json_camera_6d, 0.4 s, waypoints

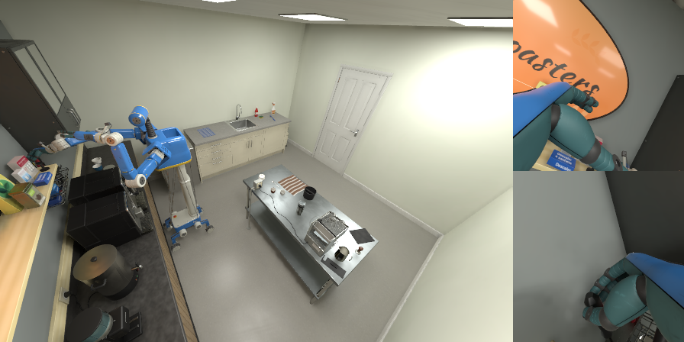R -1594 -72 1200, -47 83 -30, -86 -36 35, 18, tips 15 29 124, 21 62 125, 4 62 125. L -1089 -231 1034, -88 -24 42, 47 -23 85, 96, tips 15 12 123, 21 -106 124, 4 -106 125. Base. Camera 2400, 6 -77 -63
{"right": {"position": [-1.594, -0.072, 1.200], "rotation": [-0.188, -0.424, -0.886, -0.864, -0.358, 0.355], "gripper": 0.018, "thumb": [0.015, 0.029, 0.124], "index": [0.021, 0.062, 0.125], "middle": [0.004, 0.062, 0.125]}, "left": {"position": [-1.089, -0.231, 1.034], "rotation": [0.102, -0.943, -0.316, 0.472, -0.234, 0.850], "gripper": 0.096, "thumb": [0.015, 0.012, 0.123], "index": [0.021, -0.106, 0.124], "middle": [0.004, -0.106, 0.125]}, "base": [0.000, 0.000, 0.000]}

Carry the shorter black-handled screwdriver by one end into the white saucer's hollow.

{"right": {"position": [-1.544, -0.104, 1.219], "rotation": [-0.179, -0.429, -0.885, -0.864, -0.362, 0.350], "gripper": 0.003, "thumb": [0.016, 0.045, 0.119], "index": [0.020, 0.052, 0.121], "middle": [0.004, 0.057, 0.123]}, "left": {"position": [-1.089, -0.231, 1.034], "rotation": [0.102, -0.944, -0.315, 0.472, -0.232, 0.850], "gripper": 0.096, "thumb": [0.015, 0.012, 0.123], "index": [0.021, -0.106, 0.124], "middle": [0.004, -0.106, 0.125]}, "base": [0.000, 0.000, 0.000]}
